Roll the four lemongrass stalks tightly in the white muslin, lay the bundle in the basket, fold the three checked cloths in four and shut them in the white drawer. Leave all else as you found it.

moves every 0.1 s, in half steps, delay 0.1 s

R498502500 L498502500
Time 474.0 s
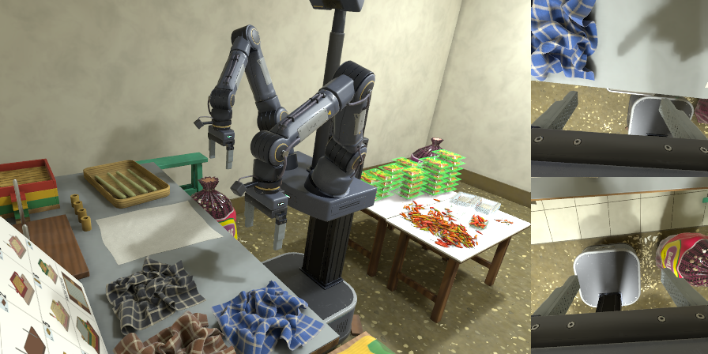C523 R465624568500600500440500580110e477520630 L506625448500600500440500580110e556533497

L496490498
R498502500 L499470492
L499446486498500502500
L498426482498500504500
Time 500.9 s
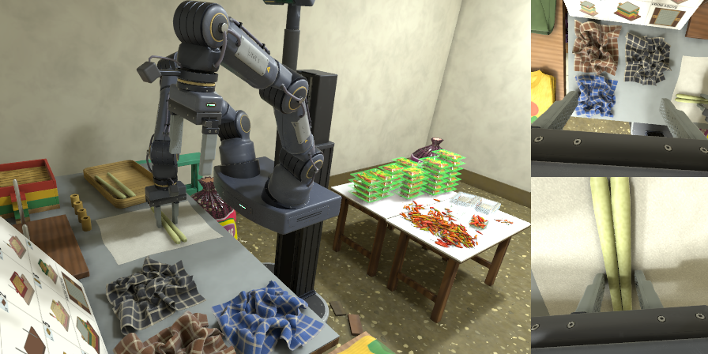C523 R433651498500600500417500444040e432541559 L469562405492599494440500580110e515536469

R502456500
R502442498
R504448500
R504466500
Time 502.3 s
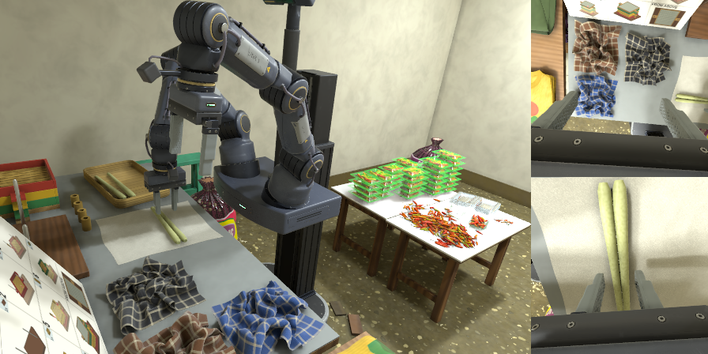C523 R433639498500600500417500444040e433536564 L469562405492599494440500580110e515536469

R489498511500518500500
R482494518500528500500
R480492524500534500500
R478492526500536500500
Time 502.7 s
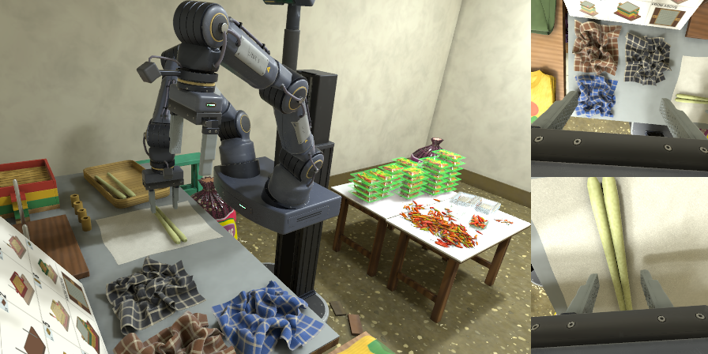C523 R430639500500600500411500454063e433535566 L469562405492599494440500580110e515536469

R476492526502538500500
R476492526502538502500
R476492526500538502500
R478492526500538500500
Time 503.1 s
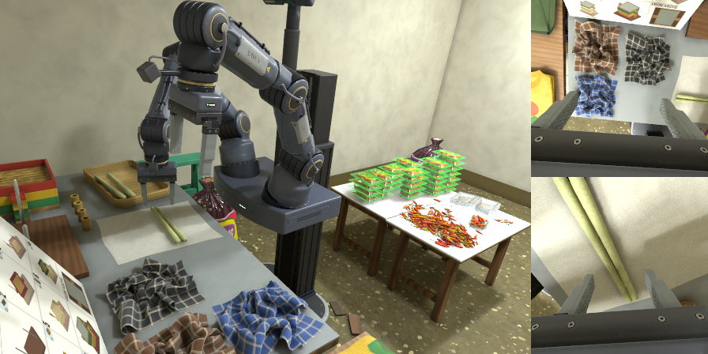C523 R425637505500600500402500479068e434533570 L469562405492599494440500580110e515536469

R476492526500538500500
R476492524500538500500
R476492526500538500500
R478492526500538500500
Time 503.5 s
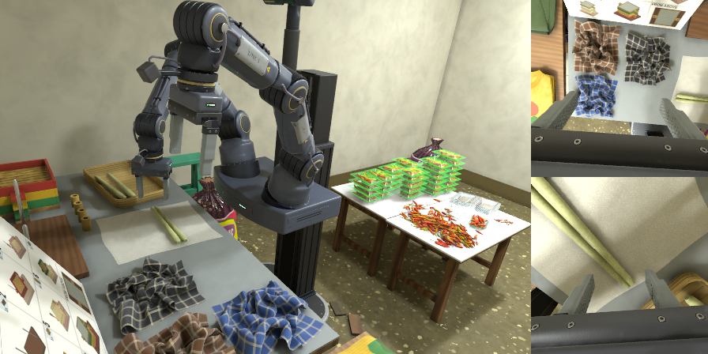C523 R419635511500600500400500506068e434530574 L469562405492599494440500580110e515536469

R478492524500536500500
R476492524500538502500
R476492526502538500500
R476492526502538500500
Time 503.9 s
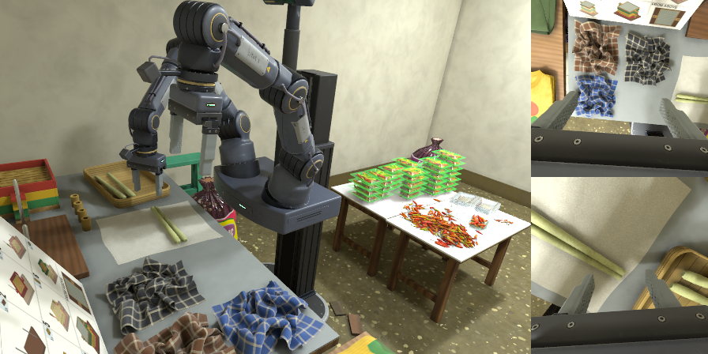C523 R414633516500600499406500533068e435528578 L469562405492599494440500580110e515536469

R476492524500536500500
R478492526500538500500
R478494526500538500500
R478494526500538502500
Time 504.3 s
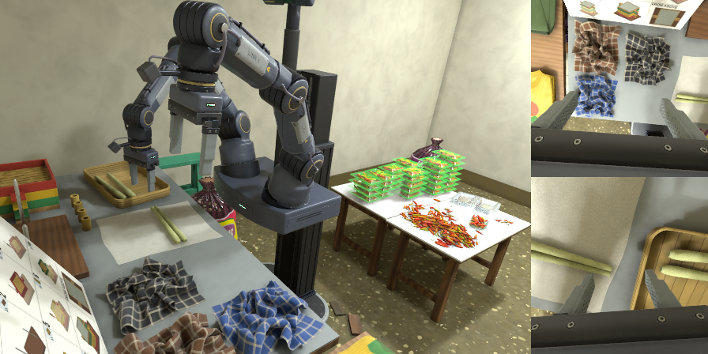C523 R408631521500600500418500558068e435527581 L469562405492599494440500580110e515536469

R476496526500538502500
R476498524500538500500
R476500524500536500500
R478502524500536500500
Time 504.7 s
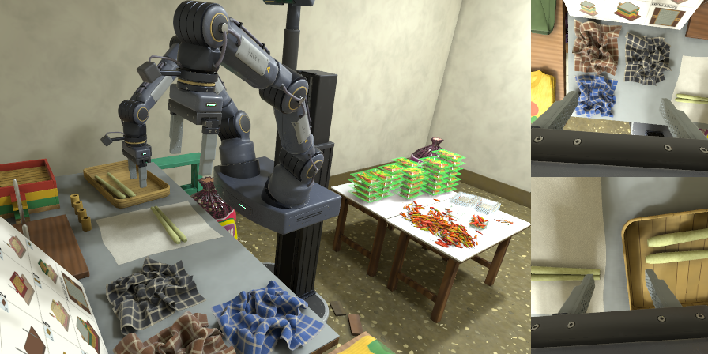C523 R402630527500600500437500578068e436526584 L469562405492599494440500580110e515536469

R478504524502538500500
R478506526502538500500
R478506526500536500500
R476506526500536502500
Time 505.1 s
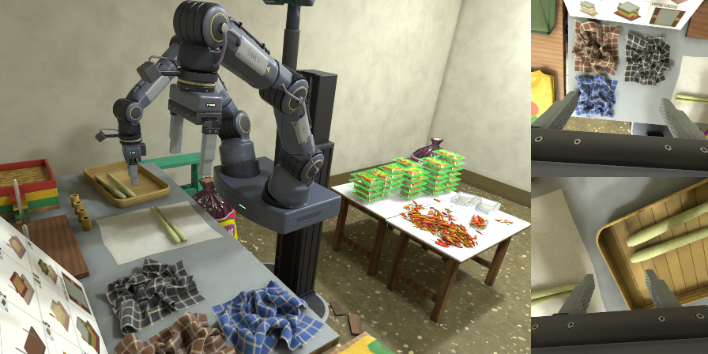C523 R397631532500600500461500592068e436525585 L469562405492599494440500580110e515536469

R476506524500538502500
R476508524500538500500
R478508524500538500500
R476508526500538500500
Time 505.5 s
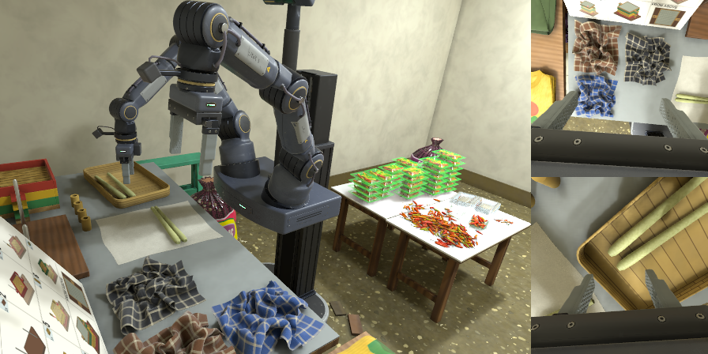C523 R391632537500600500487500599068e435526586 L469562405492599494440500580110e515536469

R476506524500538500500
R476506524500536500500
R478506526502538500500e476516494
R478506526500538502500
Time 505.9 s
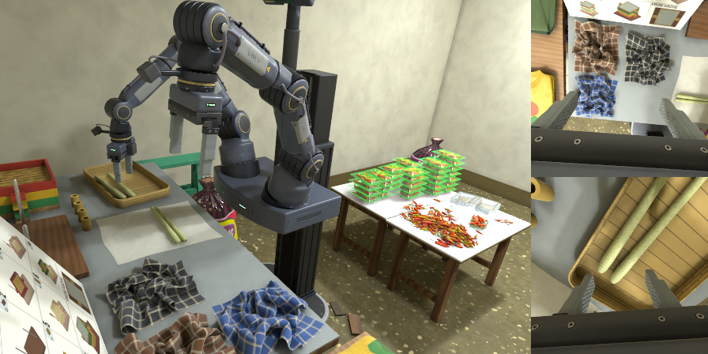C523 R385633542500600500514500599068e434526586 L469562405492599494440500580110e515536469

R478506526500538502500
R476508526500538500500
R476508524500538500500
R476506524500536500500
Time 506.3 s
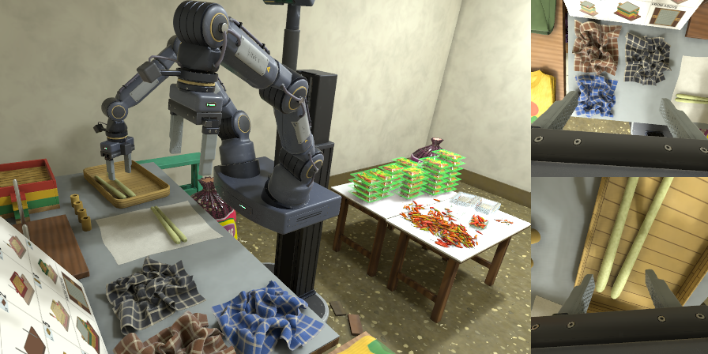C523 R380635548500600500541500591068e432527586 L469562405492599494440500580110e515536469

R478506524500536500500
R480506524500536500500
R480506522502534502500
R484504517502526502500
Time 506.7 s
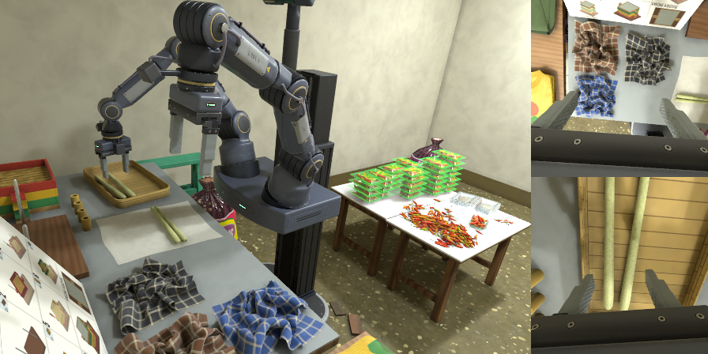C523 R375636552500600500561500579068e430529586 L469562405492599494440500580110e515536469

R493504509500516500500
R497502506
hold
hold
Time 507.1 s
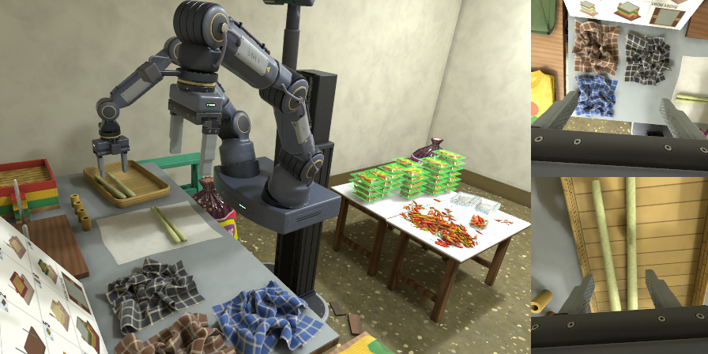C523 R371637555500600500573500568068e429529585 L469562405492599494440500580110e515536469

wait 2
R504498500
hold
R504498500
hold
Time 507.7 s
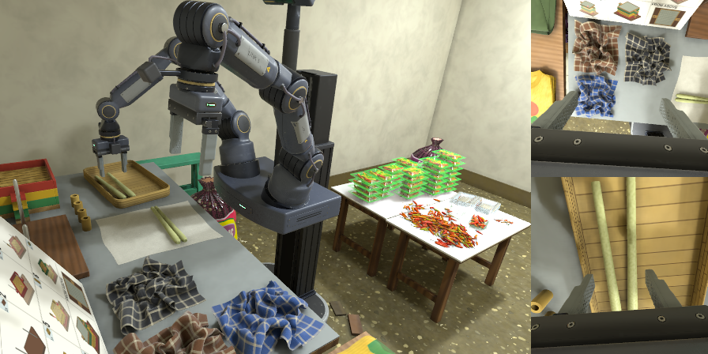C523 R371637555500600500573500568068e429529585 L469562405492599494440500580110e515536469

hold
R504510500
R504520500
R504534500
R502540500
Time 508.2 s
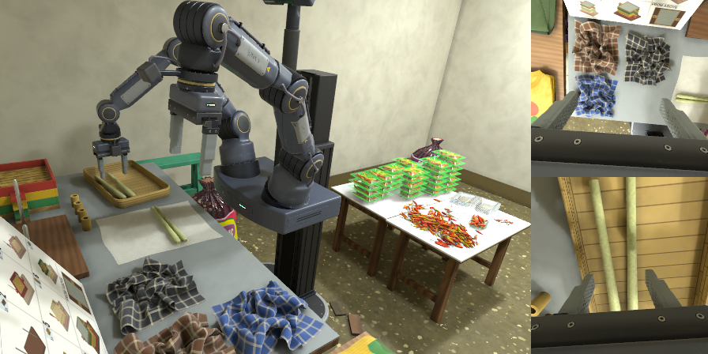C523 R372639556500600500573500568068e429530585 L469562405492599494440500580110e515536469

R504546502
R502542502
R504534502
R504522500
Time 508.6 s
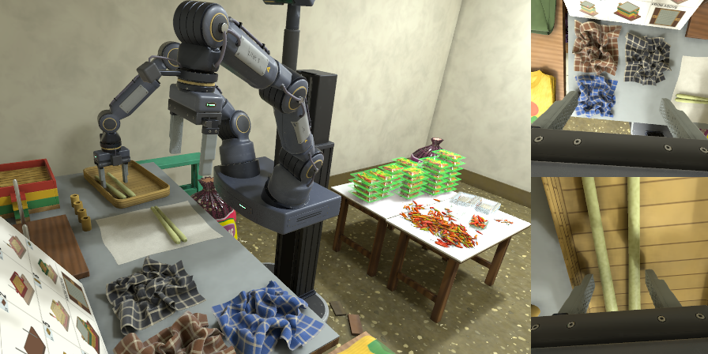C523 R371648556500600500573500568068e425534582 L469562405492599494440500580110e515536469

R504510500
hold
hold
R502500500500502500497
hold
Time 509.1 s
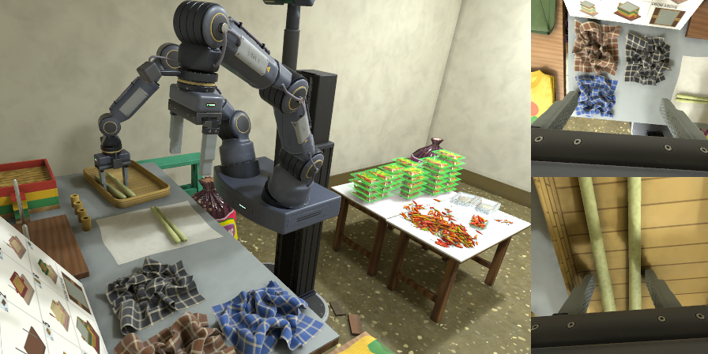C523 R372650556500600500573500568068e424535581 L469562405492599494440500580110e515536469

hold
hold
hold
R504500500500500502497
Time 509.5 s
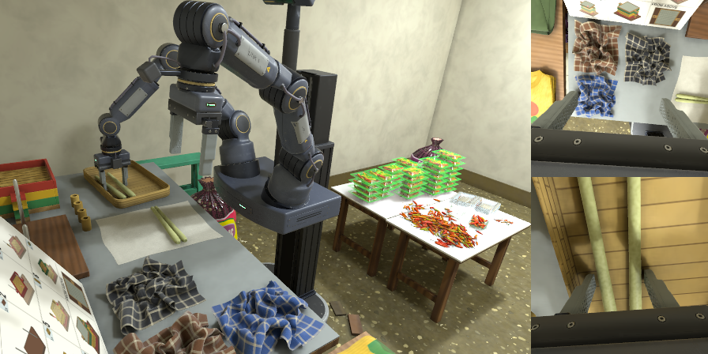C523 R371650556500600500574500568065e424535581 L469562405492599494440500580110e515536469

hold
R502498500500500500497
hold
R504500500500500500497
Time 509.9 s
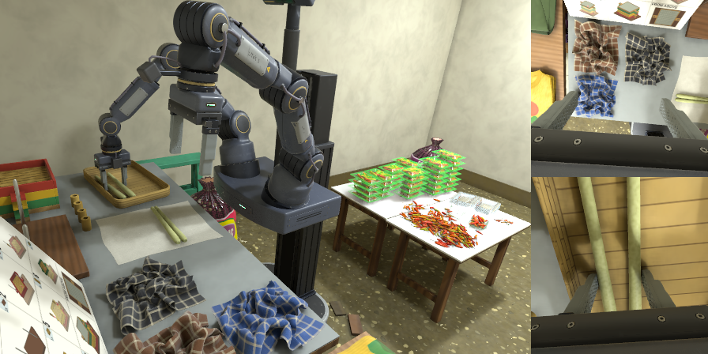C523 R371650556500600500574500568059e424535581 L469562405492599494440500580110e515536469

hold
R504500498500500500497
hold
R502500500500500500497
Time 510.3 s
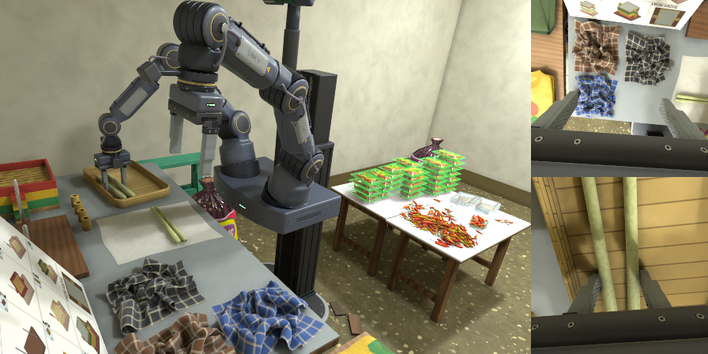C523 R372650556500600500574500568053e424535581 L469562405492599494440500580110e515536469

hold
R502500500502500502497
hold
R504500500500500500497
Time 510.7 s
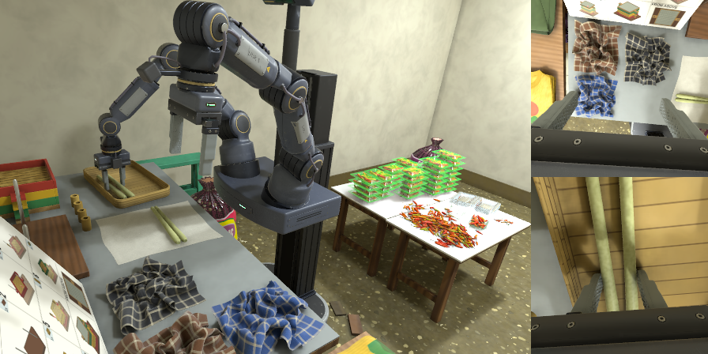C523 R371650556500600500574500568047e424535581 L469562405492599494440500580110e515536469

R504500500
R504500500500500500497
hold
R502500500500500500497
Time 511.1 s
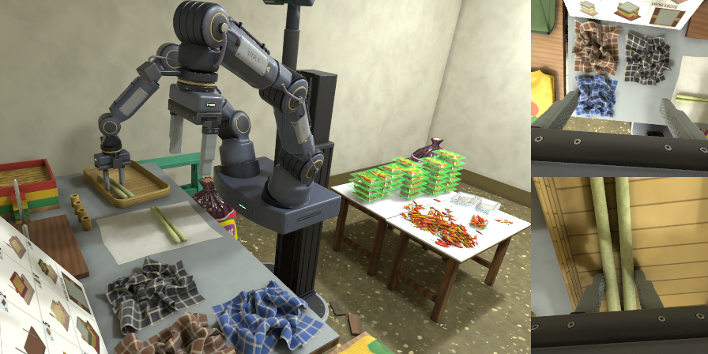C523 R371650556500600500574500568041e424535581 L469562405492599494440500580110e515536469

hold
R502500500500500500497
hold
R504500500500500502497
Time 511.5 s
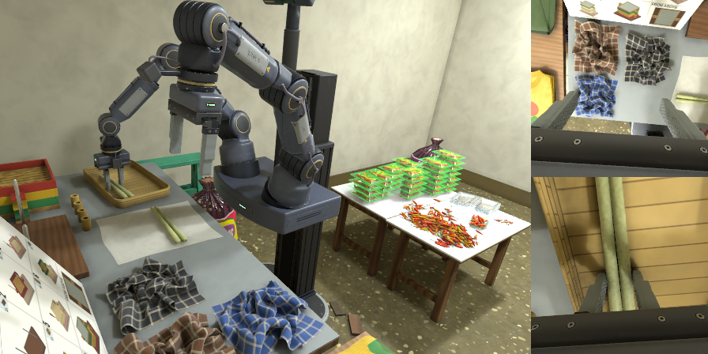C523 R371650556500600500574500568035e424535581 L469562405492599494440500580110e515536469

hold
R504500500500500500497
hold
R502500498500500500497
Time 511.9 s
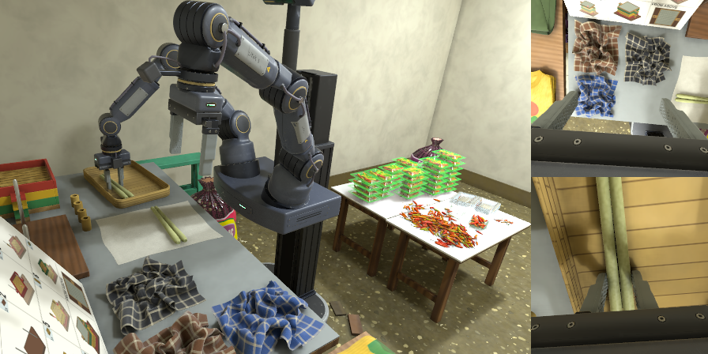C523 R371650556500600500574500568033e424535581 L469562405492599494440500580110e515536469

hold
R504500500500500500497
R504500500
hold
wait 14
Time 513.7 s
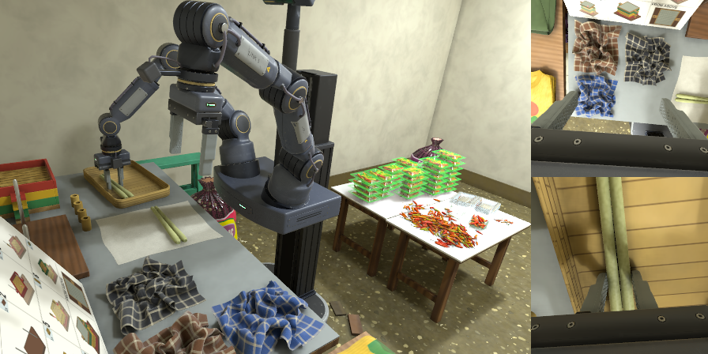C523 R371650556500600500574500568032e424535581 L469562405492599494440500580110e515536469

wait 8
R504496500
R504480500
R504458500
R504436496
R509426493500498502500
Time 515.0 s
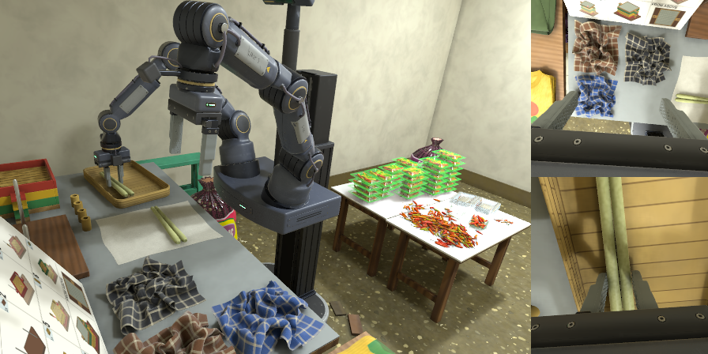C523 R372646556500600500574500568032e426533582 L469562405492599494440500580110e515536469

R513440489502488500500
R520464484502476500500
R522480478500468500500
R524488478500464500500
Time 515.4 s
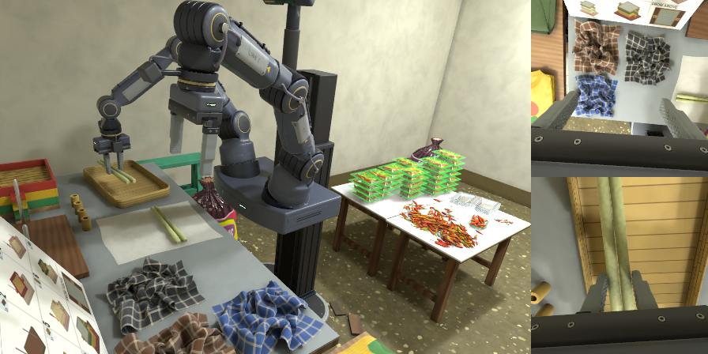C523 R373634554500600500568500573032e431528586 L469562405492599494440500580110e515536469

R524496476500462500500
R527498472500462500500
R529500471500462500500
R527498472500462500500
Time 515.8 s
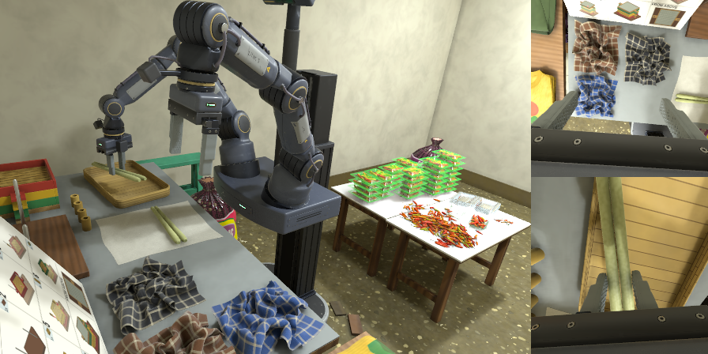C523 R378633549500600500546500589032e433527586 L469562405492599494440500580110e515536469

R527500472500462500500
R529498473500462500500
R529500473500464500500
R529498473500462500500
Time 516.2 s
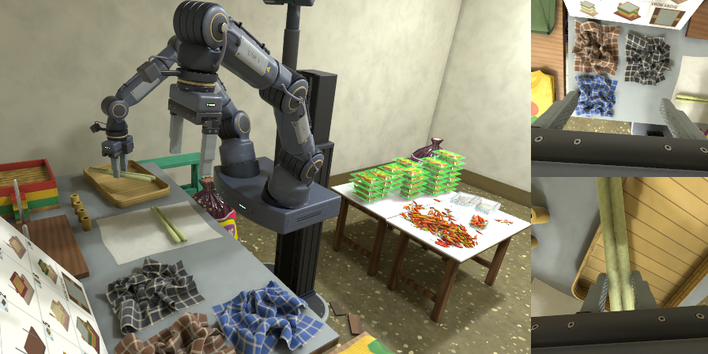C523 R383632543500600500520500598032e433527586 L469562405492599494440500580110e515536469

R526500474500464500500
R526498474500464500500
R527498472500464500500
R527498470500462500500
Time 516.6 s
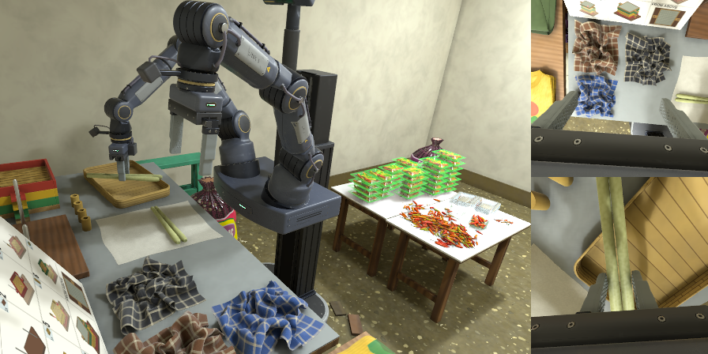C523 R388632537500600500493500600032e434527585 L469562405492599494440500580110e515536469

R527500472500462500500
R529500473500462500500
R528500475500464502500
R526500474500464502500
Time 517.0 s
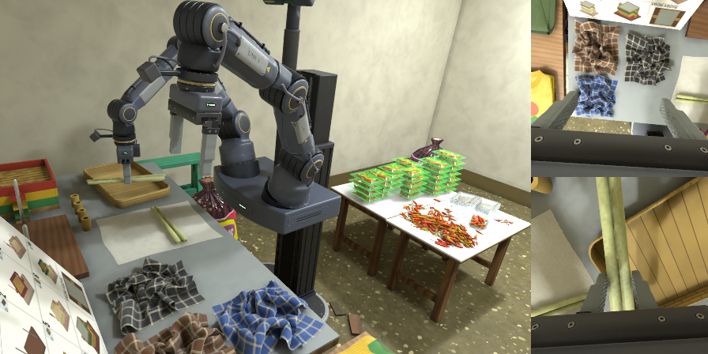C523 R393632531500600500466500594032e434527584 L469562405492599494440500580110e515536469

R529500473500462500500
R529500473500462500500
R531498473500462500500
R530500475500462500500
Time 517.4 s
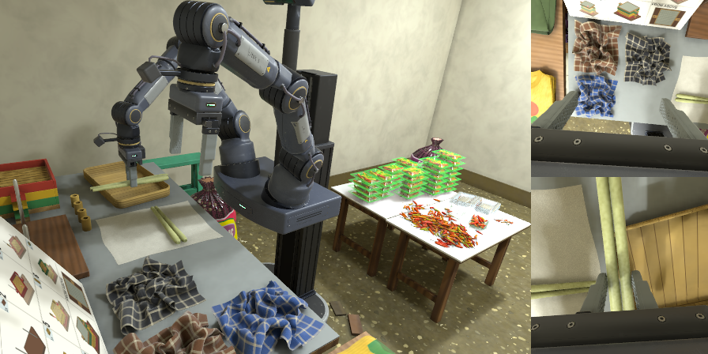C523 R398632526500600500442500582032e434527582 L469562405492599494440500580110e515536469

R530500477500462500500
R530502477500462500500
R532502475500462500500
R532502477500464500500
